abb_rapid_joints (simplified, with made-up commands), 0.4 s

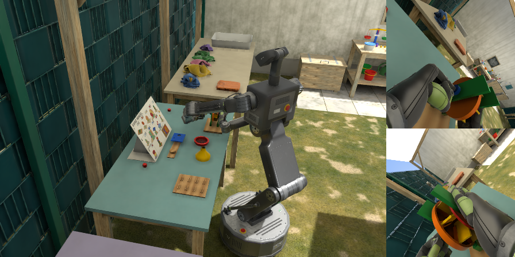R joints 34 -5 -84 66 125 95 15, 522 54 123, 96 28 4, 28 -96 -2, 30, tips 55 104 74, 27 143 97, 4 153 102, -18 144 98, -40 123 85. L joints 69 37 -114 62 23 47 144, 529 89 115, -33 -94 -11, -93 30 23, 0, tips 21 -44 80, 17 -47 124, 6 -44 75, -10 -40 67, -22 -38 60. Torso joints 464. Base. Camera -1195 1392 1282, 71 -48 -52, -55 -84 2
T_ROB_R: MoveAbsJ [34.3,-5.0,-84.2,66.4,124.6,95.4,14.6], v10, fine, tool0;
T_ROB_R: g_MoveTo 29.6;
T_ROB_R: Set_thumb [55.3,103.5,74.3];
T_ROB_R: Set_index [26.6,143.3,96.9];
T_ROB_R: Set_middle [4.3,153.1,101.6];
T_ROB_R: Set_ring [-18.0,144.5,97.8];
T_ROB_R: Set_little [-39.9,122.6,85.2];
T_ROB_L: MoveAbsJ [68.6,36.6,-113.7,61.9,23.1,46.7,143.5], v10, fine, tool0;
T_ROB_L: g_MoveTo 0.0;
T_ROB_L: Set_thumb [21.1,-44.2,80.2];
T_ROB_L: Set_index [17.3,-47.0,124.1];
T_ROB_L: Set_middle [6.4,-43.7,74.5];
T_ROB_L: Set_ring [-10.2,-40.3,66.6];
T_ROB_L: Set_little [-22.2,-38.4,59.8];
Set_torso [463.8];
Set_base [0.0,0.0,0.0];

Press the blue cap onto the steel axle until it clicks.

T_ROB_R: MoveAbsJ [34.1,-4.5,-84.0,67.0,124.0,95.5,14.8], v10, fine, tool0;
T_ROB_R: g_MoveTo 29.5;
T_ROB_R: Set_thumb [55.4,103.5,74.4];
T_ROB_R: Set_index [26.7,142.7,97.4];
T_ROB_R: Set_middle [4.3,153.1,102.3];
T_ROB_R: Set_little [-40.0,122.3,85.4];
T_ROB_L: MoveAbsJ [68.6,35.3,-114.3,59.1,22.2,49.5,144.7], v30, fine, tool0;
T_ROB_L: Set_thumb [21.2,-44.1,80.5];
T_ROB_L: Set_index [19.7,-34.8,119.5];
T_ROB_L: Set_middle [6.2,-43.5,75.2];
T_ROB_L: Set_ring [-10.3,-40.3,66.7];
T_ROB_L: Set_little [-22.5,-38.3,60.5];
Set_base [0.1,0.0,0.0];
